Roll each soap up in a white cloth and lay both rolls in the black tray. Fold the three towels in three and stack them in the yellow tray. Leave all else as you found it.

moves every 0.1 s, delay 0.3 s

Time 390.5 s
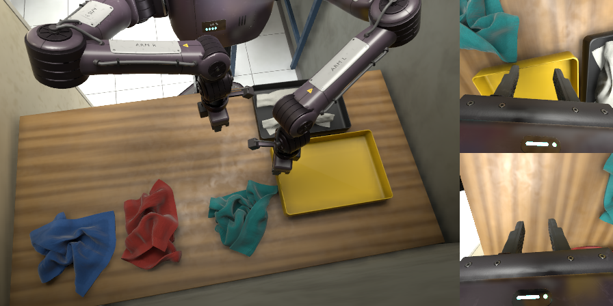C571 R502715346500600500530500405040e433621338 L548727321500600500513500599053e595628371

R498510463499492500500 L498502495
R497509464499492500500 L498501496499500500497
R497510464500492500500 L498501496
R498511464500492500500 L497503495500501500500
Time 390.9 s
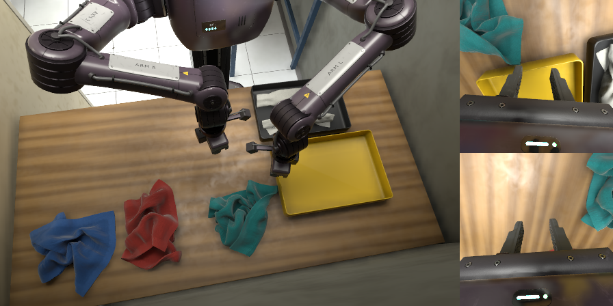C571 R500720329500600500541500409040e432623337 L547728319500600501514499599043e593628370

R499513465499491500500 L497505494
R500516467499490500500e515507495 L497507492
R501518469499490500500e517507495 L496509491
R501518473499491500500 L495511490
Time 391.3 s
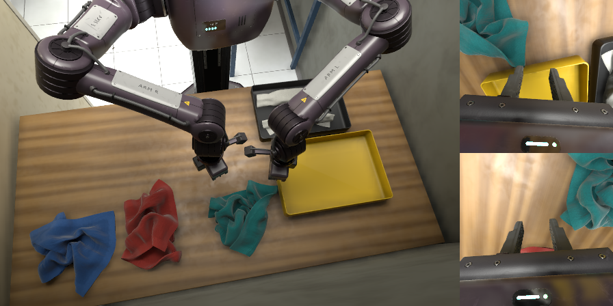C571 R499725312500600501553501415040e435626335 L546729316500600500515500599040e591630368

R501517478500491500500 L495511491
R501512485500493499500 L497508494
R501507491499496499500 L498504497
Re503506498
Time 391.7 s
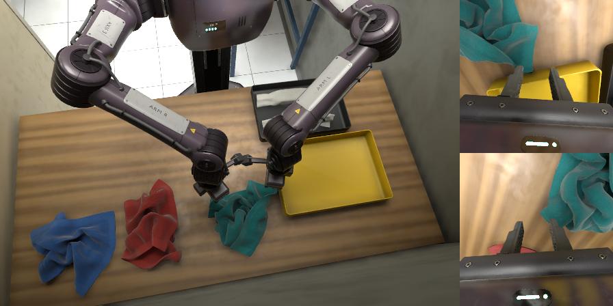C571 R499734300500600501565501424040e442629333 L544734311500600500515500599040e586633365

L500499501
R500499501
hold
hold
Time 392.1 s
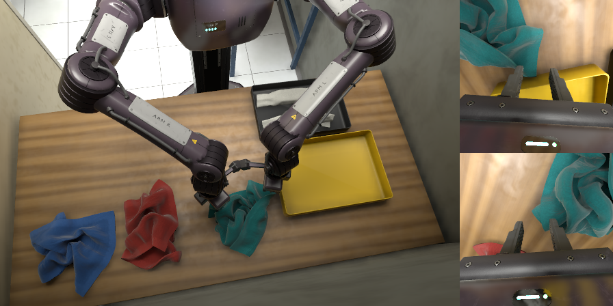C571 R499736297500600500568500426040e442631333 L543735310500600500515500599040e585634364

hold
R501499501 L501500502
R502499502
hold
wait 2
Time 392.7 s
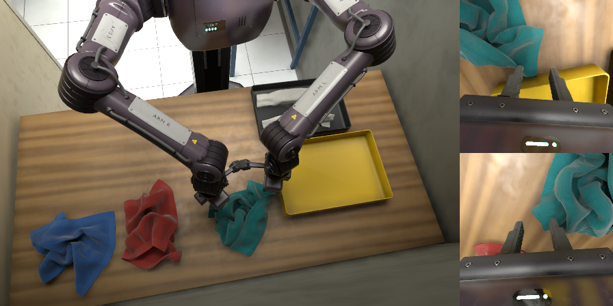C571 R500736297500600500568500426040e443631333 L544736310500600500515500599040e585634364

R501498498499500500490 L501499500500498500495
R503496494497500499500 L501499499500496500500
R507493488495499498500 L501500497500494500500
R509491483494499497500 L502500495500492500500
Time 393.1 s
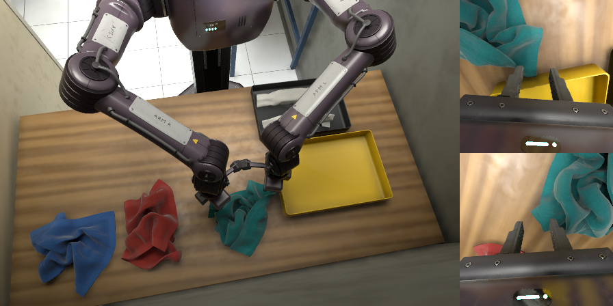C571 R500736297500600500568500426040e443631332 L544736310500600500514500599040e585634364

R511489479492499497500 L503500493499489500500
R513489476490498496500 L504501492499488500495
R515491475490498496500 L504502492500488500500
R516494475490498496500 L503503493500489500500
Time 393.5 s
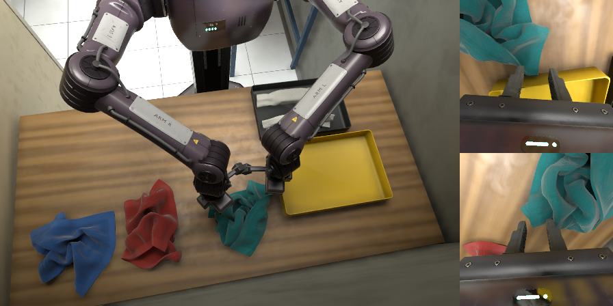C571 R503733292503600494568493427030e443631333 L544736308500600500506500600035e584636364

R517499476490498495500 L503504494500491500500
R518502476489498494500 L502505495500492500500
R517504479490499495500 L501505497500493500500
R514503483492499496500 L502504497499494500497
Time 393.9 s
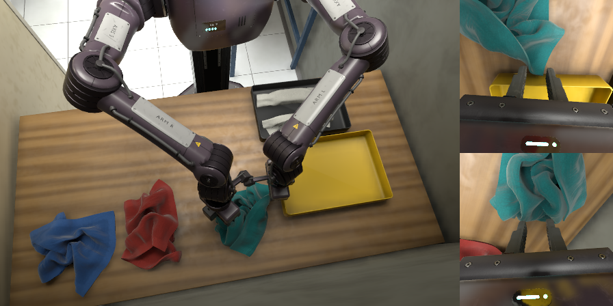C571 R509730280509597479570479431030e445631332 L546737304500600500487500599030e583638363

R510502488494499497500 L502502498499496500500
R506501493496499498500 L501501500500498500500
R503500497e507501500 L500500501
L500500501
